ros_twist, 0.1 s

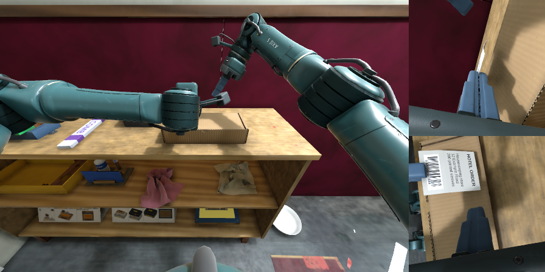R 608 -41 146, -3 50 -87, 100 3 -2, 0. L 531 41 130, 94 0 -34, -34 -1 -94, 0. Base. Head 0 34. Camera 118 0 296, 83 0 -56, 0 -100 0

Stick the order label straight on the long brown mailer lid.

right_twist: {linear: {x: 0.000, y: 0.000, z: 0.000}, angular: {x: 0.00, y: 0.00, z: 0.00}}
right_gripper: {position: 0.000}
left_twist: {linear: {x: -0.025, y: -0.119, z: -0.014}, angular: {x: 0.00, y: 0.00, z: 0.00}}
left_gripper: {position: 0.000}
cmd_vel: {linear: {x: 0.000, y: 0.000}, angular: {z: 0.00}}
head: {pan: 0.00, tilt: 0.00}
